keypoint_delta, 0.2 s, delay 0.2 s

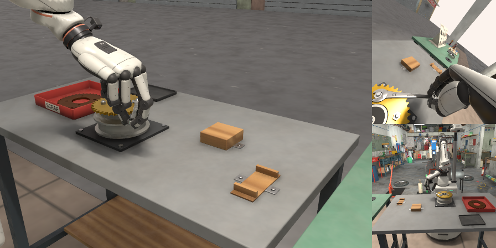R -132 312 777, 11 99 -2, 89 -10 -44, 8, tips 22 54 176, 34 81 179, 9 87 178, -14 61 79, -31 60 72. Base. Camera 409, -1 39 92, 100 1 0

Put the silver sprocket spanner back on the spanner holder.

R494500500505498497490501503t507523492i495479491m499484493r500500500l501499501
